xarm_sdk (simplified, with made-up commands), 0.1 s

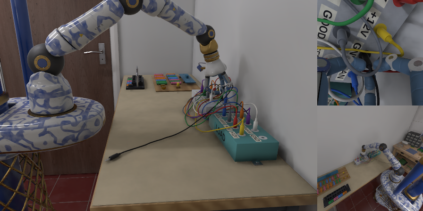R 707 137 936, 34 0 -94, 94 -1 34, 13, tips 0 -16 132, 12 7 132, -12 7 131. Base. Camera 361 -862 1215, 8 95 -31, 100 -8 0
arm.set_servo_cartesian([707.5, 137.0, 936.2, 160.4, -0.4, 89.6])
arm.set_gripper_position(80)
arm.move_thumb(0.0, -15.8, 132.3)
arm.move_index(12.4, 7.0, 132.2)
arm.move_middle(-12.1, 7.0, 131.5)
base.move(0.0, 0.0, 0.0)

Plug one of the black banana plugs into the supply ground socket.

arm.set_servo_cartesian([707.5, 136.1, 938.9, 160.3, -0.4, 89.5])
arm.set_gripper_position(111)
arm.move_thumb(0.0, -15.8, 133.3)
arm.move_index(13.4, 8.0, 132.2)
arm.move_middle(-17.1, 9.0, 133.5)
base.move(-0.2, -0.1, 0.0)
